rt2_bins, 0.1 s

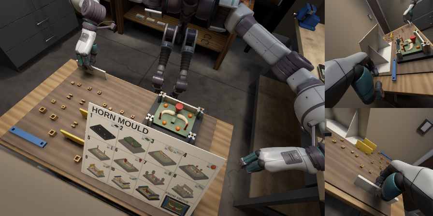R 542 -436 872, 8 -2 -100, 97 -22 8, 3, tips 21 46 153, 33 70 155, 9 70 154. L 930 301 956, 3 -13 -99, -26 96 -13, 8, tips 24 -38 133, 26 -79 135, 9 -54 93. Base. Camera 1135 -41 1494, -57 1 -82, -16 98 13

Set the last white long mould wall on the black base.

0 128 128 133 128 128 128 255 128 128 128 128 128 128 128 127 128 128 128 128 128 128 128 237 128 128 128 128 128 128 128 128 128 128 128 128
